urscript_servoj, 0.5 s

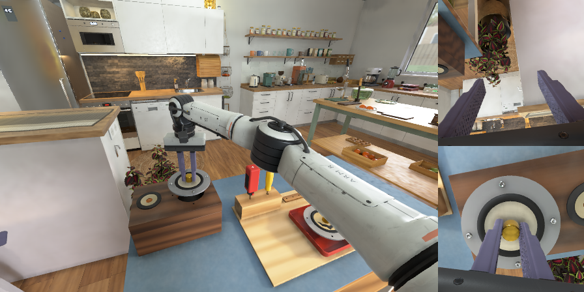R joints 94 13 -85 34 -92 96 -129, 641 -204 219, 0 0 -100, 50 87 0, 25. L joints 130 70 -124 128 -116 50 -125, 537 245 307, 74 -20 -65, 26 97 0, 80. Torso joints 399. Base. Camera 150 -46 598, 77 -45 -45, -50 -87 0
servoj([1.6383, 0.2334, -1.4866, 0.6008, -1.6133, 1.6826, -2.2536]) # right
rq_move(206) # right
servoj([2.2659, 1.2137, -2.1624, 2.2267, -2.0226, 0.8644, -2.1865]) # left
rq_move(96) # left
set_torso([0.399])
set_base([0.000, 0.000, 0.0000])

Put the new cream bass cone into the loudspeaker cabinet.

servoj([1.5867, 0.2482, -1.4954, 0.6304, -1.6228, 1.6312, -2.2316]) # right
rq_move(255) # right
servoj([2.2661, 1.2150, -2.1625, 2.2276, -2.0231, 0.8644, -2.1868]) # left
set_base([0.000, 0.000, 0.0002])
